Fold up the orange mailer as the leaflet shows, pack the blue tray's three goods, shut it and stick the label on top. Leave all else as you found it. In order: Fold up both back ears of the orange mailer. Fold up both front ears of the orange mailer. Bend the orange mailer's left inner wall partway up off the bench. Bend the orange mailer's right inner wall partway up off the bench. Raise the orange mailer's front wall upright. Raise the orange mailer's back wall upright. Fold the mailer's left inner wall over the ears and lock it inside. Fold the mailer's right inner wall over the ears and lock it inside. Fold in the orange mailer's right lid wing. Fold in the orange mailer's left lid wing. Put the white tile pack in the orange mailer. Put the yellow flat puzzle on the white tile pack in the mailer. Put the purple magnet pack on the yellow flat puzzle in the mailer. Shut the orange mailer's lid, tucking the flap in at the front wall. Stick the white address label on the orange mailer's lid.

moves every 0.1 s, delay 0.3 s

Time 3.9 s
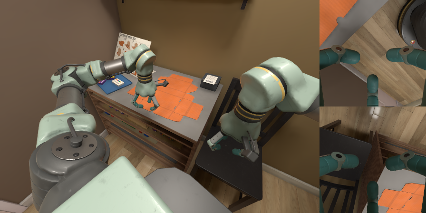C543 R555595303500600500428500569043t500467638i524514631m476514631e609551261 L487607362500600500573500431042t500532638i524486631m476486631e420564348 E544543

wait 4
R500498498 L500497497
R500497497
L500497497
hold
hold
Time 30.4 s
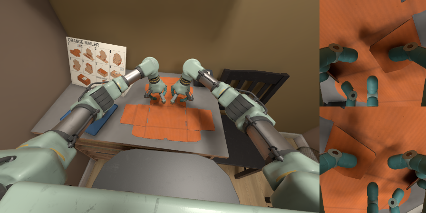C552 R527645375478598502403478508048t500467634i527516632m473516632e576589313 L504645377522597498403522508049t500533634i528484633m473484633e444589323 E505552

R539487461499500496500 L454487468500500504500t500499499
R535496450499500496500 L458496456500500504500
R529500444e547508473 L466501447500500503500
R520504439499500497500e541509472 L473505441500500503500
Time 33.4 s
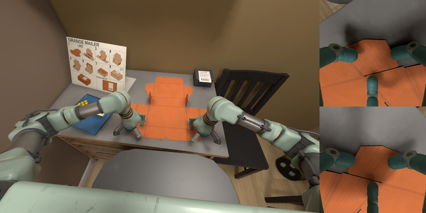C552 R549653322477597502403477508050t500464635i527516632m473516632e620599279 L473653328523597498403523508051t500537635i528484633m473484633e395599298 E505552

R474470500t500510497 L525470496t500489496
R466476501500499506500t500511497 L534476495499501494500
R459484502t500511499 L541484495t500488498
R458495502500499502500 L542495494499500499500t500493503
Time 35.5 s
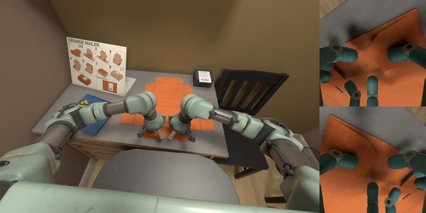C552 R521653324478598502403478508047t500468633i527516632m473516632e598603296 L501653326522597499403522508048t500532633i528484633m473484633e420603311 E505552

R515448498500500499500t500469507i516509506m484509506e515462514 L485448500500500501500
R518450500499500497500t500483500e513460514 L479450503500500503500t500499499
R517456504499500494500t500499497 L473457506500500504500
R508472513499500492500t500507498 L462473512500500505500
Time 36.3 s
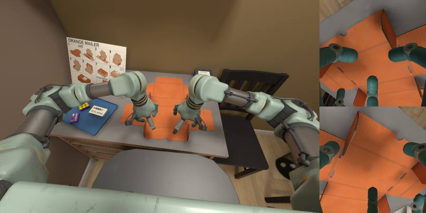C552 R528631326484599502402484508101t500440647i550529647m450529647e603585303 L489631328518598499402518508048t500533633i528484633m473484633e411584317 E505552

R478511533500500492500 L448515531501500504500
R480519529 L453523534
R481526527 L458531537
R483533523 L464537537
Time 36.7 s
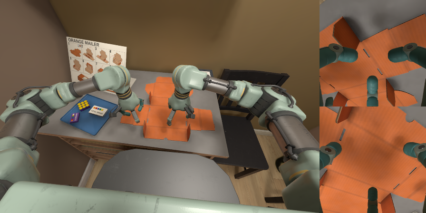C552 R522632338497600500400497508100t500441647i550529647m450529647e591580312 L470633338513599499401513508048t500532633i528484633m473484633e400582311 E505552

R486534520 L471538533
R490532513 L481533523
R495527506e485523493 L490527513501500499500
R499521501 L497520505501500498500
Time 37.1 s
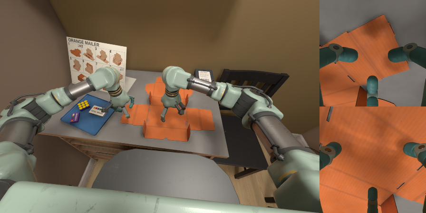C552 R515641347500600500400500508100t500441647i550529647m450529647e579584314 L456644350511599499401511508048t500532633i528484633m473484633e396587305 E505552

R501518499 L501516501500500497500
R501515499 L503512498500500497500
R501512499 L504509498500500497500
R501510499
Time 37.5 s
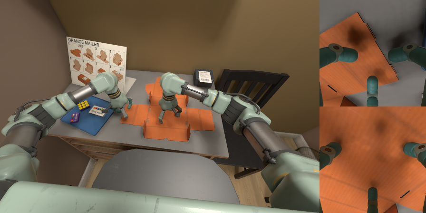C552 R513651350500600500400500508100t500441647i550529647m450529647e573592312 L452653355513599499401513509048t500532633i528484633m473484633e397592303 E505552

R501510498m499501500 L503503499
Rt500501500i499502501
hold
Lt500501502
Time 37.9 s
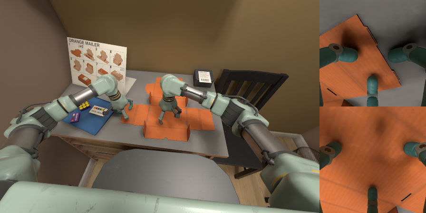C552 R513653351500600501400500508100t500441647i551528646m451528646e572594313 L452656356516599500402516509047t500531632i528484633m473484633e397595303 E505552

Rt500502500m498502501
Ri499503502 L505502499
Rm498503501 L511503499
L513503499t500501503
Rt500502500 L512503498
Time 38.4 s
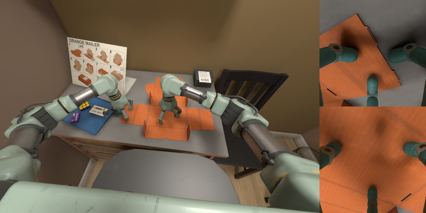C552 R513653351499600500400499508100t500441647i551528646m450528646e572594313 L453656356515599500402515509047t500531631i528484633m473484633e398595304 E505552

Ri499504502 L507502498499500496500
Rt500502500 L505500498499500491500
Rm497503500 L503498498498500486500
Rt500502500i499504501 L502494498497501481500
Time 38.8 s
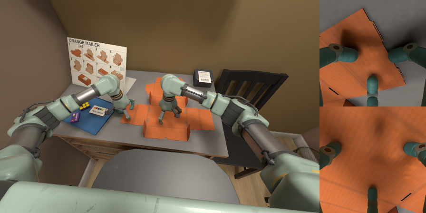C552 R513653352499600500400499508100t500441646i551528646m451528647e572594313 L455656357515599500401515508048t500533632i528484633m473484633e399595305 E505552

Rm497504500 L501493498497501478500t500498502
Ri499505501 L500493499497501476500t500497501
L499492499498500476500t500496500
Ri498505501m496504501 L499492499498500476500t500495499
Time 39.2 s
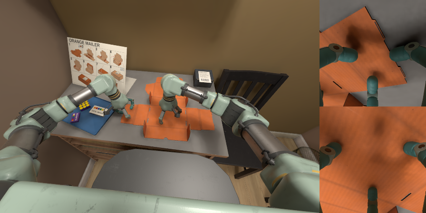C552 R513652352498600500400498508099t500442646i551528647m451528647e572594313 L455654356526597499404526508050t500535633i528484633m473484633e397596302 E505552

L499492499497500476500t500495500
Rt500502501 L500490499497500476500t500495500
L501489499497500476500
Ri498506501m495505500 L502489499498500476500
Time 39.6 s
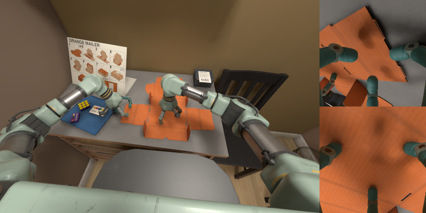C552 R513652351499600500400499508099t500442646i551528647m451528646e573594313 L454651356549587496413549508050t500534635i528484633m473484633e392597297 E505552

R501511498 L502489499498500476500t500495499
L502489499498500476500t500494499
Ri498506500 L503487499498500476500t500495500
L503485499498500476500t500496501
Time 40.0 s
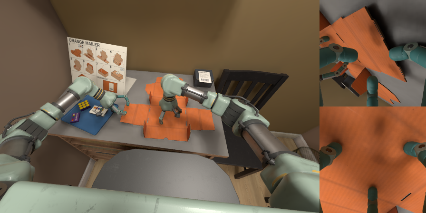C552 R513652351499600500400499508099t500442647i551528647m451528647e573594312 L453647356572569494431572506049t500534635i528484633m473484633e391600293 E505552

L506479498498501478500
Rt500501500m497503500 L510472498498501480500t500499501
Ri497506501 L518465497498501485500t500501501
Rm497502500 L527461496t500502501
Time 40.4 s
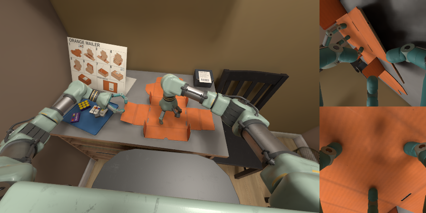C552 R514652351499600500400499508101t500443647i551528646m449530647e573594313 L453643357587549493452587505046t500528633i528484633m473484633e393603292 E505552

Rm498502500 L534460496499500497500t500503501
Ri497506501m498501500 L540462495500500503500t500504502
L544466495501500508500t500504501
L546470495501500510500
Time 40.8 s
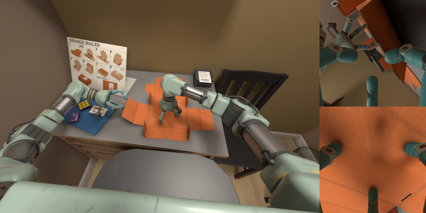C552 R513652351499600501400499508101t500443647i551529646m449531647e573594313 L457633356593535492465594503045t500527633i528484633m473484633e393604291 E505552

Rm499500500 L549476495501500512500t500503501
Rt500500499i497506502 L553483495501500512500
Rt500499500 L554489495501500514500
L552494495501500515500
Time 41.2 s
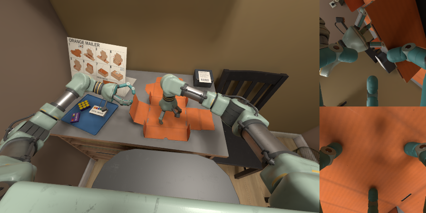C552 R513653351499600500400499507101t500443647i551529646m448531646e572594313 L470622355591541492459591504047t500531634i528484633m473484633e392601294 E505552

Rm500500501 L541496496501500513500
Ri496507501 L525498497
Rm500499501 L510499498501500503500
L502500499
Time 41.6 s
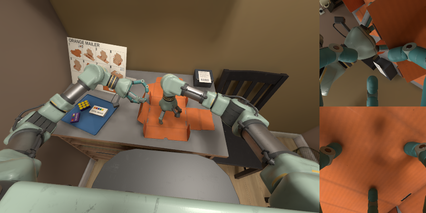C552 R513653351499600500400499507101t500442646i551529647m449530646e572594313 L487617353583555493445583505048t500532634i528484633m473484633e397597302 E505552

hold
Rm501499501
hold
hold
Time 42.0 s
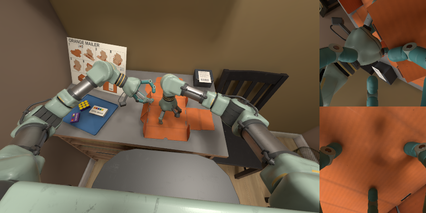C552 R513652351499600500400499507101t500442646i551529647m448530646e572594313 L493617352579561493439579506048t500532634i528484633m473484633e400596305 E505552

Rt500497500i498509500m500499500 L481501502500500506500
R501510498i499509500 L462503504501500511500
R501509498t500496500 L446509506501500516500
R501505498t500496501m499500501 L443516505501500516500
R501498498i499506501 L445523505501500517500
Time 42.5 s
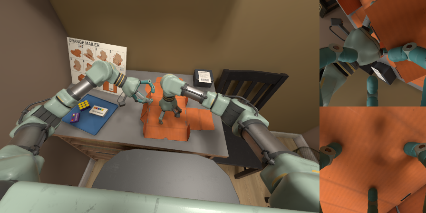C552 R513652351499600500400499507101t500442646i550530647m448530647e572594313 L490618353577563493437577506048t500532634i528484633m473484633e400595305 E505552

R502489498i500504501 L450527504502500516500
R505474498i499503501m499501500 L463519501502500515500t500499499
R510459497t500501499i501496500 L475507498502500513500t500499498
R520448496t500502499i501494499 L487495495501500511500
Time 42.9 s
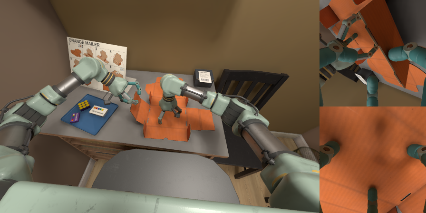C552 R513652351499600500400499508106t500438647i550536647m448529647e573593312 L471624354564577494424564507049t500533635i528484633m473484633e392589302 E505552

R529446495i502493499 L495489495501500511500
R538456495t500501500e534472500 L504487496501500513500
R544470495e537483494 L514486498501500515500
R553484494e543493486 L529487499502500517500
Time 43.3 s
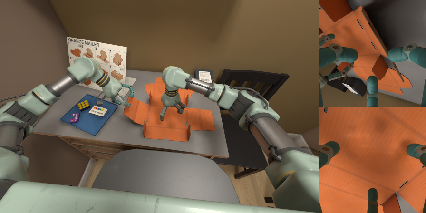C552 R517640350500600501400500508105t500439646i551533647m448530647e577586314 L462627354552585496415553508048t500532633i528484633m473484633e389585300 E505552

R558491494e545496482 L539488500502500518500
R545494495e532498486 L533490499502500513500
R525497496 L519494499
hold
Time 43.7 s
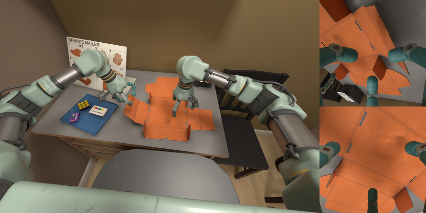C552 R532630349500600501400500508104t500440647i552530646m448530647e590578313 L467623353537593497408537508048t500532633i528484633m473484633e393580306 E505552

hold
L498499499500500500500
R500499499
R509500499t500508500i492496500m507496500 L509499499500502501500t500503505i508495510m492496510
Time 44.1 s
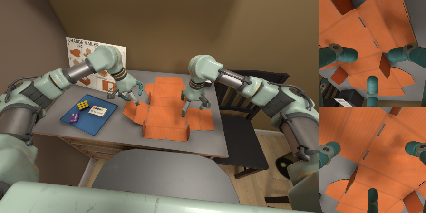C552 R540629348500600501400500508104t500440647i552530646m448530647e598577309 L472622353528596498405528508048t500532633i528484633m473484633e399576313 E505552

R524500497500500502500t500511500i489494500m510494500 L523499499501506504500t500513513i515491514m485492514
R537500496500501503500t500510500i489494500m510494500 L535500499502510506500t500521513i521487512m479488512
R544501495500501504500t500507500i489494498m510494499 L541501500503513507500t500528508i523487505m477487505
R543503495500500504500t500504500i489494493m510494494 L541503500504513507500t500522502
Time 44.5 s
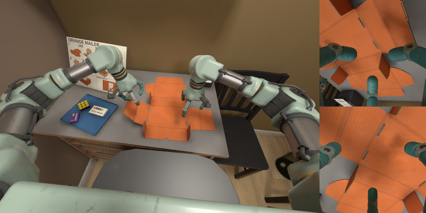C552 R542629348500600501400500508098t500444647i549528646m450528647e599577308 L474622354528596498405528509055t500534635i532482638m469482638e401576313 E505552

R540504495501500504500t500504500i490494490m511494491 L538504500504513507500m490494500
R535505496501500504500t500509494i491494488m511494487 L534506499504513507500t500506499
R531505496501500504500t500512490i496498494m504498494 L530506499503513507500i501499500e541504513
R526506496500500504500t500511488i497498495m503498494 L527508499503513507500
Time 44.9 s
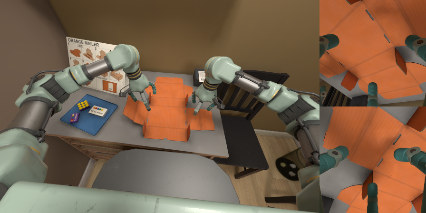C552 R555630347496600500400496508070t500453647i535520643m464521644e609578302 L486623354520598497405520524111t500563647i555468647m445468647e412575320 E505552

R522508497t500510494i496498498m504498498 L524510500503511506500
R519511498t500512499i486492493m514492493e506513488 L521515500502510505500
R516516498500500501500t500498502i501500500m500500499 L519520500502509504500
R514522498t500498497i503502501 L518526500501508504500
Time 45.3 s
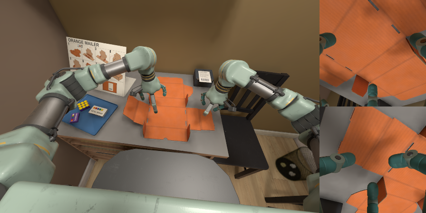C552 R566633346490600501401490509049t500467635i528516633m472516633e618581293 L497626354511599499409510540117t500566646i557467646m442467647e427576326 E505552

R512526497 L516531500501507503500
R511529498 L515535500501507503500
R509529498 L512536500501508503500
R506527498 L509533499501507503500
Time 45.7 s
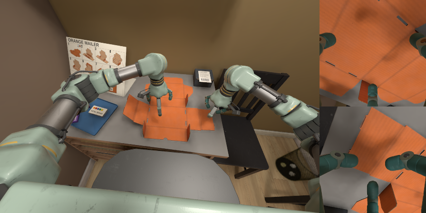C552 R571638345489599501401489509045t500468635i526515632m474515632e619585289 L503633355506600499412506548117t500566646i557467646m442467647e434579326 E505552

R503523498 L504529499501506503500
R500519499501500501500 L502525499
R499516499501500502500 L500522499
R498514499501500503500 L500519499
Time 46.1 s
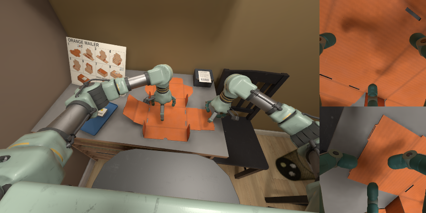C552 R574648345489599501401489509048t500468633i527516633m472516632e619591286 L507645355502600499417502555117t500566646i557467646m442467647e441586325 E505552

R497512499500500504500 L499518499
R496508499 L499513499
R497505500 L498513498
Li499499501
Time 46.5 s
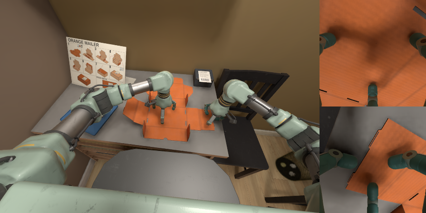C552 R574654345487599501401487508048t500468633i527516633m472516632e619595284 L507652355501600500418501557117t500567646i558467646m443467647e444591323 E505552

Lt500499501
hold
Lm499500500
R498501500 Lt500499501i498499502
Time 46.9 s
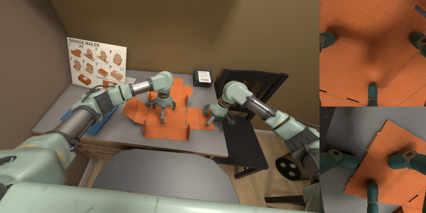C552 R573656346485599501401485509048t500469632i527516633m472516632e618596285 L508653357501600500418501557117t500567646i559467646m443467646e445592324 E505552

R493502501500500501500t500499502 Li498498502
R489502501
R488502501500499501500 Lm498500501
R491502500500499502500
R494500500500499507500t500499502 Lt500499501i497498502
R496497500501500512500 L498513498
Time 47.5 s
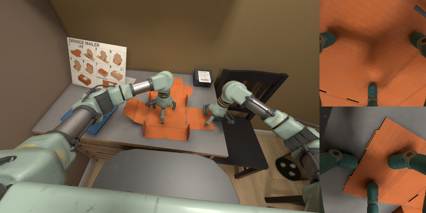C552 R572656347485599502402485509048t500468632i527516633m472516632e617597286 L508652357500600500418501557117t500567646i558467646m443467646e445592324 E505552

R498494500501500518500t500501502
R500492499501500521500t500502501 Lt500498501
R501491499502499523500t500503501 Li497497501m497500500
R501492499502499523500t500504500
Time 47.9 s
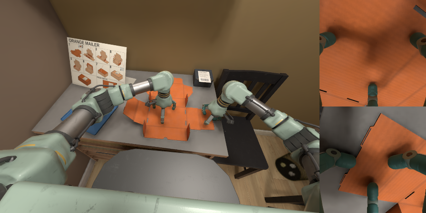C552 R571655347480598502402480508050t500466633i527516633m472516632e618597285 L508652357501600500418501557117t500567647i558467647m443467647e445592324 E505552

R501492500502500523500t500505499 Lm497500500
R501492500502500524500 Lt500499500i497497500
R501492500502500524500t500505499 Lm497500500
R500492500502500524500t500505499
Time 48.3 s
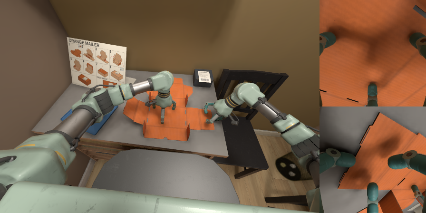C552 R571652347458591504409458507050t500465635i527516633m472516632e622598279 L507652357500600500418501557117t500567647i558467647m443467647e445591324 E505552

R500493500502500524500
R500493500502500524500t500504500 Li496497501
R499493500502500524500 Lm496500500
R499491500502499524500
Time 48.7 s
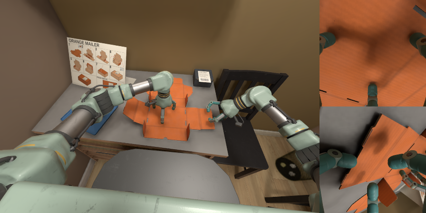C552 R573649347437577506423437506049t500467634i527516633m472516632e623600275 L507652357501600500418501557117t500567647i558467646m443467647e445592324 E505552

R498487500502499524500t500501501
R497481500502499523500 Lm496500499
R491472500502500520500
R485464501502500516500
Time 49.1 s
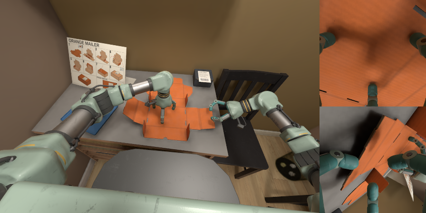C552 R574646347419559507442419505047t500470633i527516633m472516632e622603273 L507652357501600500418501557117t500567647i558467646m443467647e444592324 E505552

R476459501501500511500
R469458502t500499502
R462461503500499499500t500498502 Li495497501
R458464503499499494500
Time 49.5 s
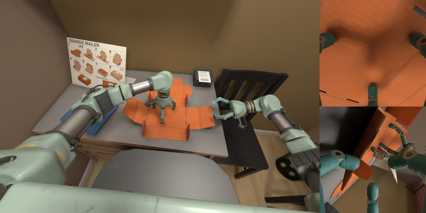C552 R572638346408539508461408503046t500471632i527516633m472516632e621605273 L507652357500600500418500557118t500566647i558467646m442466646e445591324 E505552

R454468503499500490500t500498501 Lm498501500
R452472504499500489500t500498501 Lm498501501
R448479504499500488500t500498501
R446486505499500487500t500498501 Lm499501501
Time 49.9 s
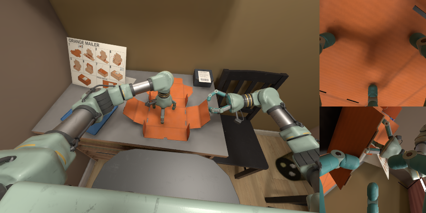C552 R562625347408537508463407502046t500470633i527516633m472516632e622603273 L507652357500600500418500557118t500566647i558466646m441466646e445591324 E505552

R446493504499500486500t500498501 Li495498502
R452496504499500486500t500497501
R467498503499500490500
Lm499501501
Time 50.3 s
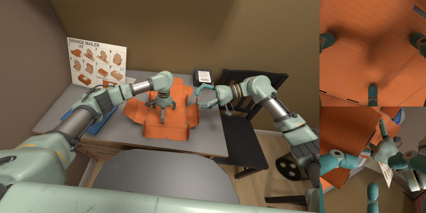C552 R543617349415552507448415504047t500470634i527516633m472516632e619599282 L507652357500600500418500557118t500566647i558466646m441466646e445592324 E505552

R495500501500501498500
hold
R499500500500500500500
Lm500501500
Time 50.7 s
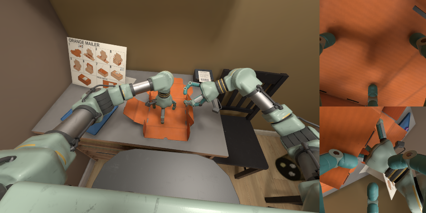C552 R533617349421561506439421504048t500468634i527516633m472516632e616597287 L508652357500600500418501557118t500566647i558466647m442466647e446591324 E505552

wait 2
R520501498499500494500 Li495499501m500502500
R540504497499500488500
R557510496499500483500
R559517496498500483500
